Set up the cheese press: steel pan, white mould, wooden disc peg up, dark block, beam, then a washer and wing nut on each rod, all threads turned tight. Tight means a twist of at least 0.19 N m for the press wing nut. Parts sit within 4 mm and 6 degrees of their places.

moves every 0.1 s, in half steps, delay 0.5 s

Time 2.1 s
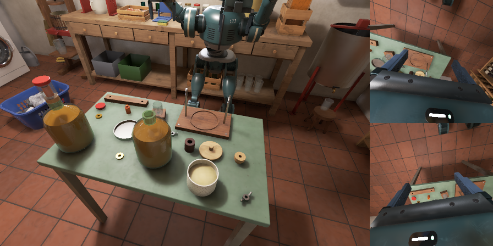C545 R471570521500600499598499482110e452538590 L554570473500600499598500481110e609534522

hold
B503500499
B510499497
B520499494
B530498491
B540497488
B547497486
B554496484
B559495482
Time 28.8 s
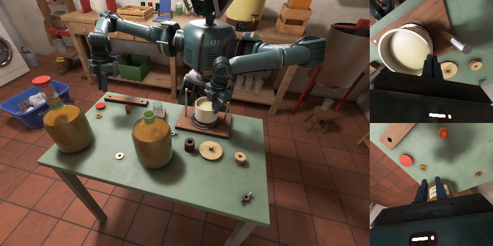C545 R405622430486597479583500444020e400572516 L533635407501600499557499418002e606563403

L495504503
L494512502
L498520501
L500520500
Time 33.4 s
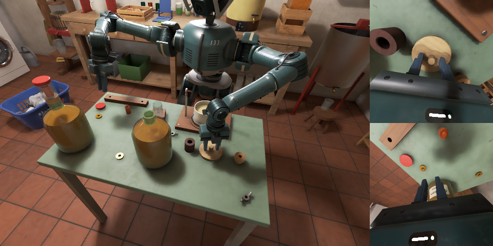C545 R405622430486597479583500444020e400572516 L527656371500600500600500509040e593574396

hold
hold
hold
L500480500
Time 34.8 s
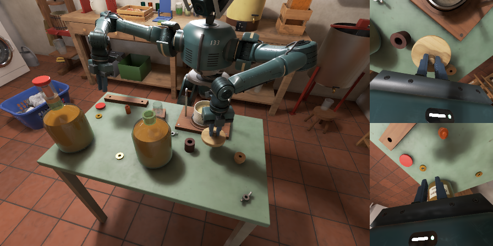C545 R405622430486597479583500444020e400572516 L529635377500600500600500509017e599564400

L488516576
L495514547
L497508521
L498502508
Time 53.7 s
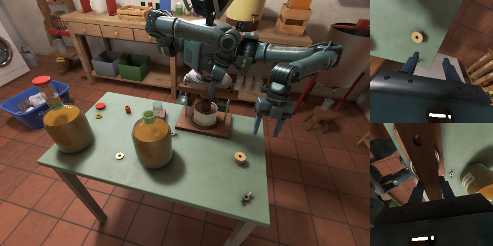C545 R527610413480598505474500403040e472556446 L571622361495597476598500481060e635573418

R500510500
R500508500
R500506500
hold
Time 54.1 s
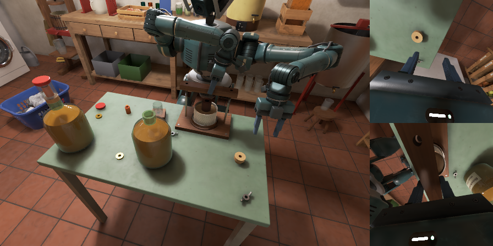C545 R528612417481598505475500403040e471555446 L572622361495597476598500481060e635573418

hold
hold
R500514500
R500530500
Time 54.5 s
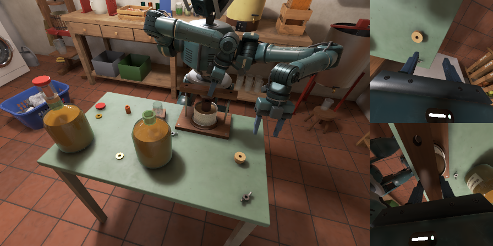C545 R528614417481598505475500403040e471556446 L571622361495597476598500481060e635573418

R501534502
R501530502
R500522500
R500516500
R500510500
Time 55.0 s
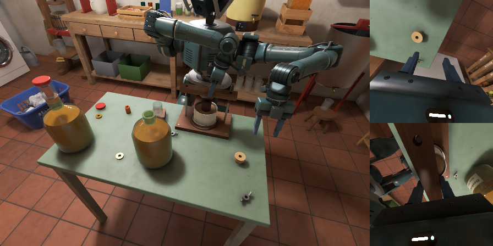C545 R528616417481598505475500403040e470556445 L571622361495597476598500481060e635573418

R500508500500500500517
hold
hold
hold
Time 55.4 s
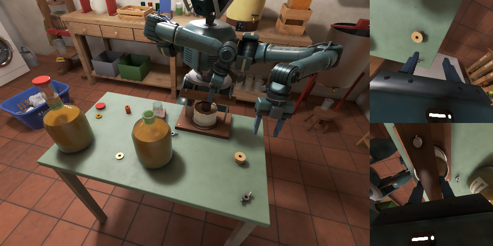C545 R528623417481598505475500403040e470559444 L571622361495597476598500481060e635573418

hold
hold
R500480500
R494460499500500500495
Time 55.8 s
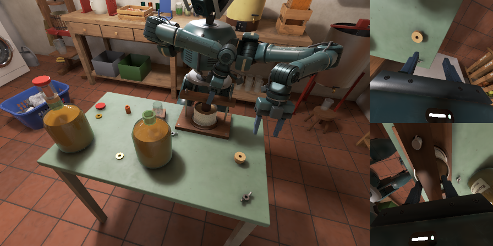C545 R528624417481598505475500403054e470560444 L571622361495597476598500481060e635573418

R476450492
R454450485501504497500
R424456481498510494500 L500500500
R403468481499514491500
R391482482498516489500
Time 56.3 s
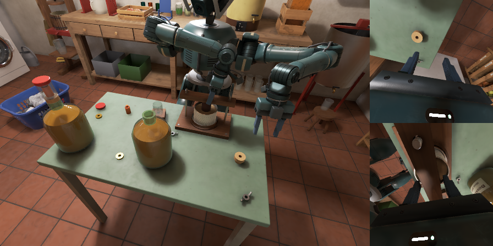C545 R528623417481598505475500403057e470559444 L571622361495597476598500481060e635573418

R387496482497518488500e398504538
R390510483494522487500
R391518482493524486500
R394528479493524486500
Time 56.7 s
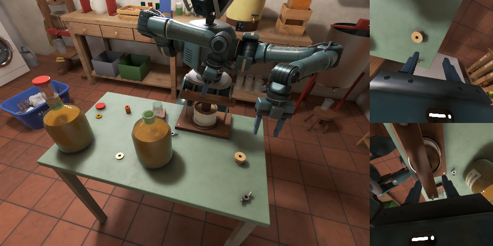C545 R519612414483598505472500404052e461555447 L572622361495597476598500481060e635573418

R397534476493524486500
R401540471491524487500
R403544467489524488500
R408548461489524488500
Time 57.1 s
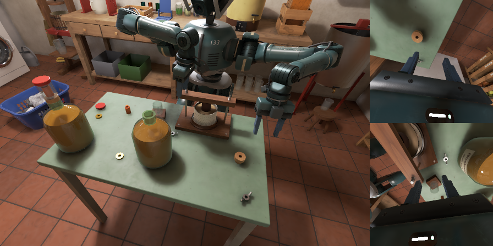C545 R494611410493600503458500409052e439556455 L572622361495597476598500481060e636573418

R411552454489524488500e466536525
R417556445488524489500
R421556437489522491500
R430558429489520491500
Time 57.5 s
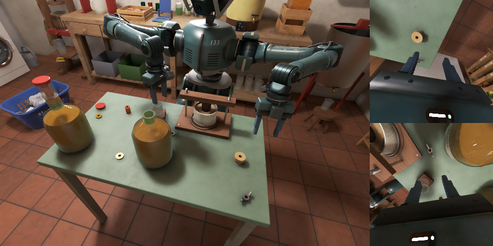C545 R472618405505600497442500418052e421565465 L572622361495597476598500481060e636573418

R438556419490518492500
R448554409491514494500
R460548404492510496500
R472538415494506499500
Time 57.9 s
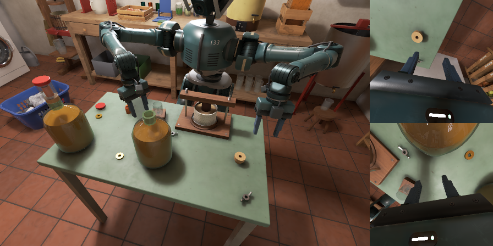C545 R452629395513598487428500430052e413574470 L572622361495597476598500481060e636573418

R486524432
R498512458
R504506478
hold
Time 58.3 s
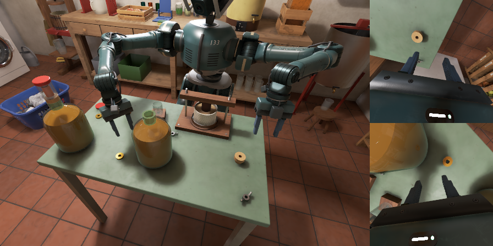C545 R438641377517596479420501441052e417584463 L572622361495597476598500481060e636573418

hold
hold
hold
hold
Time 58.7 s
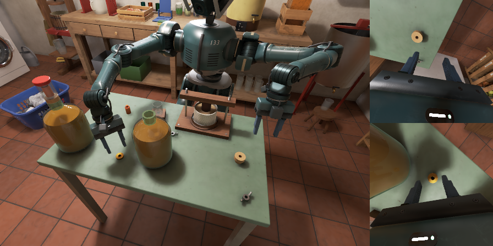C545 R433648363517596476418501443052e429591451 L572622361495597476598500481060e636573418

R498518504
R497534509501502502500
R497540509
R499534503
R501530502
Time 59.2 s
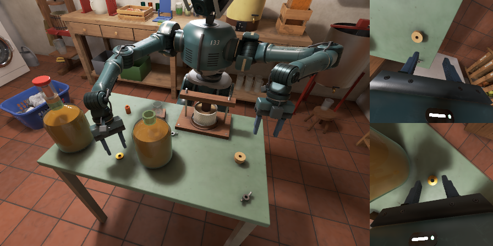C545 R433648362517595476418500443052e430591450 L572622361495597476598500481060e636573418

R500524500
R500520500
R500512500
R500504500
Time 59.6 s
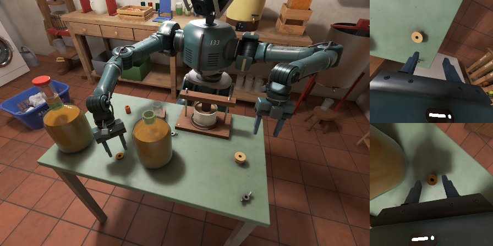C545 R433653363516596476417500444052e429593451 L572622361495597476598500481060e636573418

hold
R500502500500500500460
R500502500500500500460
R500502500500500500460
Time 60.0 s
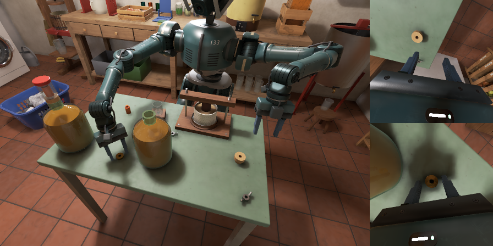C545 R433659363516596476418500443052e430597451 L572622361495597476598500481060e636573418

R499502498500500500460
hold
R500502500
hold
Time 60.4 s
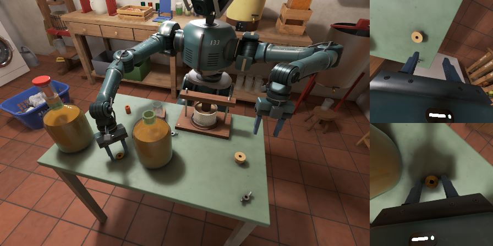C545 R433660363516596476418500443045e430597451 L572622361495597476598500481060e636573418

hold
R501482502
R502462506
R505446528500498500500
R516444556500494500500
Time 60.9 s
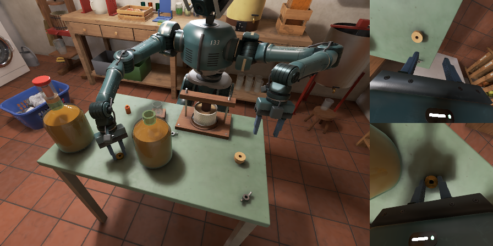C545 R433660363517596476418500443031e430597451 L572622361495597476598500481060e636573418

R530438576499486498500e432446567
R547434584501480497500
R563432583502474499500
R574434578502470499500
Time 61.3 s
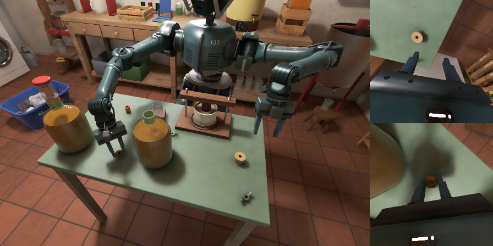C545 R433654365516596476418500443031e428594452 L572622361495597476598500481060e636573418

R582438568502470499500
R591440559502468499500
R595444552502466499500
R601446546501464497500
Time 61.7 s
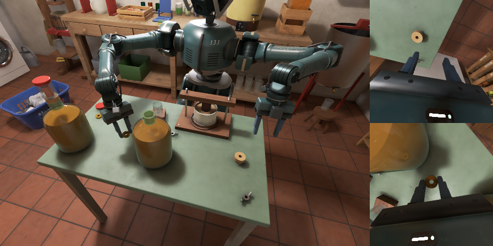C545 R441641381519596477425499434031e415584465 L572622361495597476598500481060e636573418

R606452539499464498500e526470478
R610456534500464500500e536466468
R611458529500464500500
R613462525502464499500
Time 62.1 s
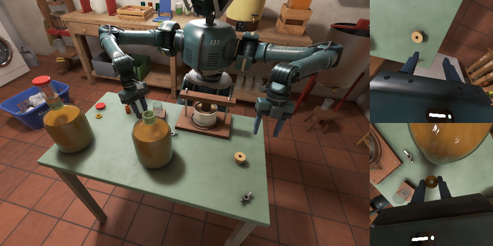C545 R459628396523596483442500418031e411577472 L572622361495597476598500481060e636573418

R613470520502466499500
R615474517499470498500
R618476514499472498500
R619480512499474498500
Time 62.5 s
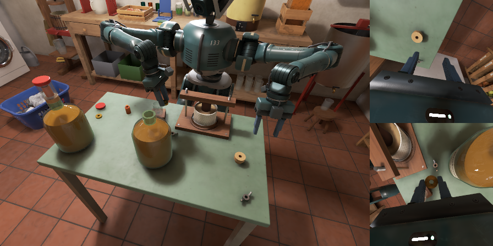C545 R483617404527596490466499406031e417570468 L572622361495597476598500481060e635573418

R622488509499476498500e592486455
R618496507500480500500e595488462
R603502506500488500500e582496471
R580506504e564500481
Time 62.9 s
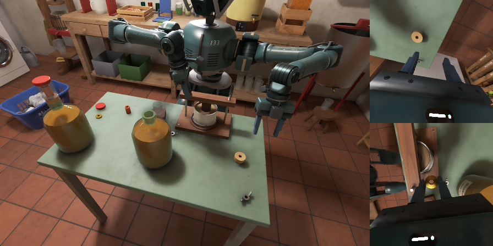C545 R508611409529596497490500400031e430566457 L572622361495597476598500481060e635573418

R549506501e539500490
R522504500
R507502500
hold
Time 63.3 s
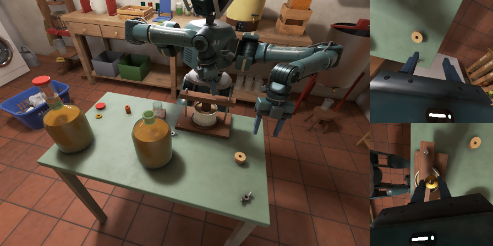C545 R534609411529596502507500400031e450563447 L572622361495597476598500481060e635573418

hold
hold
hold
R513502501501500497500
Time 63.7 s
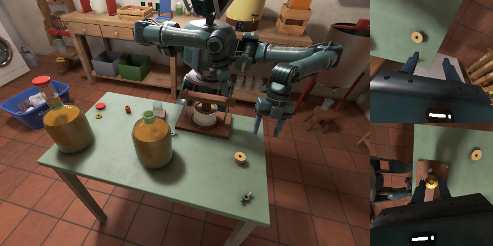C545 R543610411529596502508500400031e460563444 L572622361495597476598500481060e635573418

R526504502501500494500
R530506502500500493500
R527506501498500494500
R517508500
R507510500499500498500
R500510500
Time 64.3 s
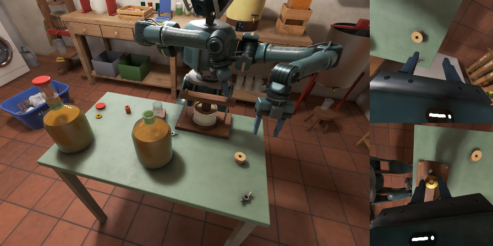C545 R544610411530595502508500400031e460564443 L572622361495597476598500481060e635573418

R498510501
R498508501
R500508500
hold
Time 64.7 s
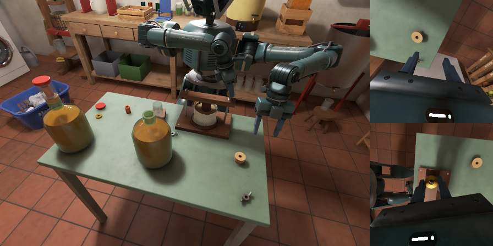C545 R550612411533594502508499400031e463565442 L572622361495597476598500481060e636573418

R500502500
hold
hold
R500512500
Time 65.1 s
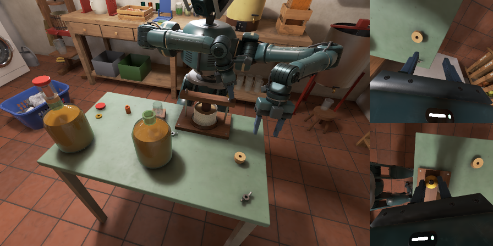C545 R550614412534594502508499400031e462566442 L572622361495597476598500481060e635573418

R500524500
R500522500
R500512500500500500516
hold
R500502500
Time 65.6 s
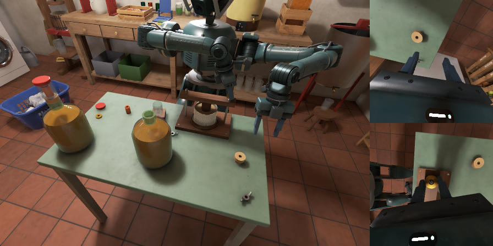C545 R550615412534594502508499400031e462566442 L572622361495597476598500481060e636573418

hold
hold
hold
R500480500
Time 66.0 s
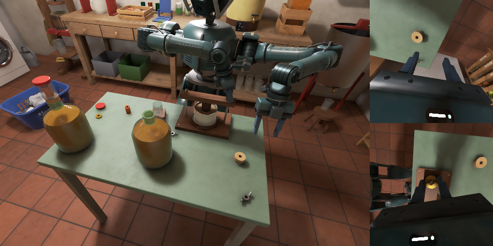C545 R550619411534594502508499400031e462568441 L572622361495597476598500481060e635573418

R496462501500500500505
R474458501
R446464503500498500500
R412470506501494502500
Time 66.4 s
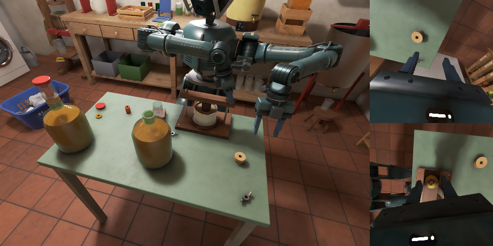C545 R550619411534594502508499400047e462568441 L572622361495597476598500481060e635573418

R388476506501490504500
R377486508500486507500
R374494510498482508500e418502539
R372502511499480510500e419504545
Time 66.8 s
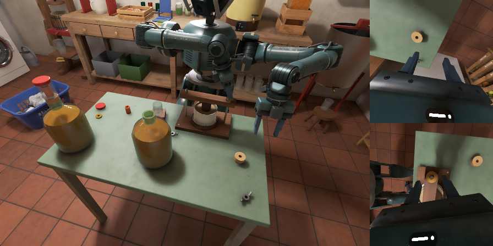C545 R546612412534594502508499400052e460566442 L572622361495597476598500481060e636573418

R372508511499480510500
R374516510499480510500
R377520511499478510500
R377524511498478511500
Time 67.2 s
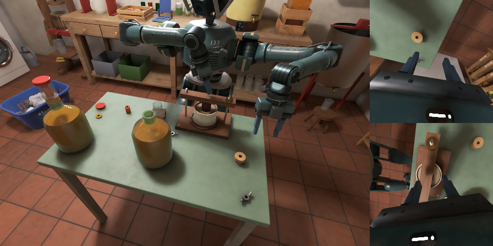C545 R522607413530595504517499401052e443565448 L572622361495597476598500481060e636573418

R377528511498476511500
R378532512497476509500e449520556
R381534510495478511500
R381536510495478511500
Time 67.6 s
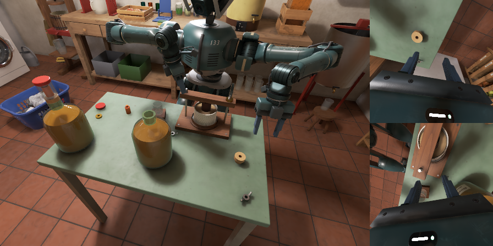C545 R494609416523597507531499405052e426568459 L572622361495597476598500481060e636573418

R382540512497476509500
R382542512497476509500
R385544512494478509500
R385546512494480509500e475520556
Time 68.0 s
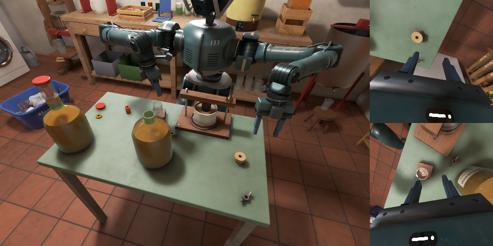C545 R467616418515599507548499412052e414574470 L572622361495597476598500481060e636573418

R385548512494482506500e480516552
R387548511494482506500
R387550511494484506500
R387552511496488505500
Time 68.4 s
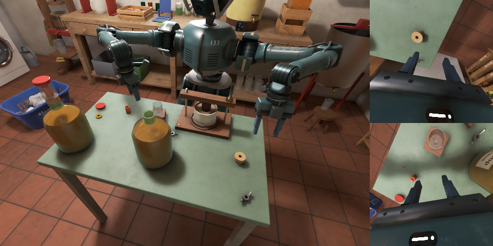C545 R441624420507600506562500422052e405580483 L572622361495597476598500481060e636573418

R390552512498490504500
R409544511
R431534508
R457522505
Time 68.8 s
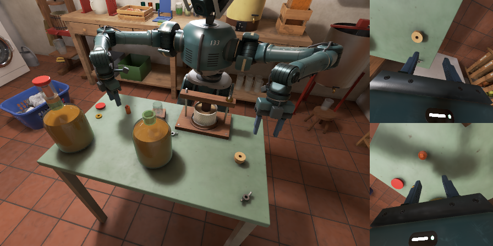C545 R416635423502600502572500431052e400585495 L572622361495597476598500481060e636573418

R479510502
R493504500
hold
hold
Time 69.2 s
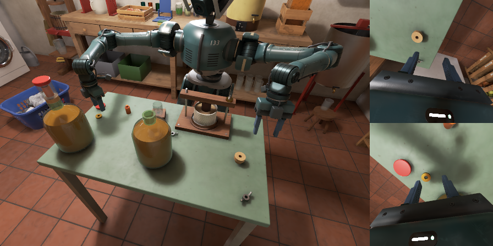C545 R394645426500600501576500435052e399589500 L572622361495597476598500481060e636573418

hold
hold
R501518502498500501500
R502536503
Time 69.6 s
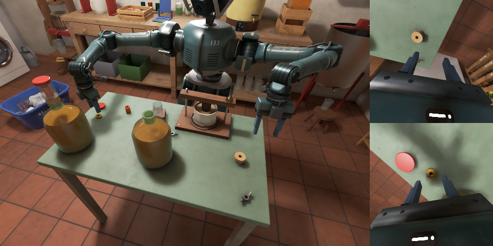C545 R389648426500600500576500435052e399591500 L572622361495597476598500481060e636573418

R501542504
R501536502
R500530500
R500526500
R500518500
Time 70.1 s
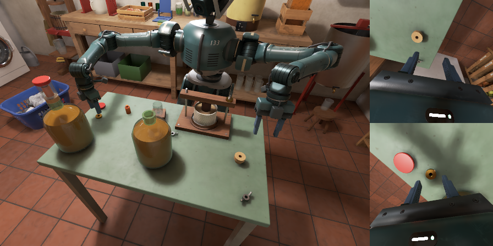C545 R390650426500600500576500435052e399591501 L572622361495597476598500481060e635573418

R500512500
R500506500
hold
R500500500500498500460
